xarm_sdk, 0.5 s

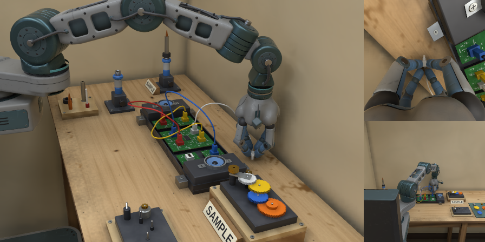R 683 -294 808, 5 7 -100, -26 97 6, 13, tips 0 -17 158, 18 0 158, 0 15 155, -16 0 156. Base. Camera 181 -1133 1359, 30 84 -45, 94 -33 3
arm.set_servo_cartesian([683.5, -294.0, 807.8, 176.5, 3.7, -165.4])
arm.set_gripper_position(67)
arm.move_thumb(0.0, -16.6, 157.6)
arm.move_index(17.9, 0.0, 157.8)
arm.move_middle(0.0, 15.1, 155.5)
arm.move_ring(-15.6, 0.0, 155.5)
base.move(0.0, 0.0, 0.0)

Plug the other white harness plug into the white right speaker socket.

arm.set_servo_cartesian([670.7, -297.0, 841.1, 176.5, 3.7, -168.4])
arm.set_gripper_position(56)
arm.move_thumb(0.0, -13.6, 156.4)
arm.move_index(14.4, 0.0, 156.4)
arm.move_middle(0.0, 14.3, 155.5)
arm.move_ring(-15.7, 0.0, 155.5)
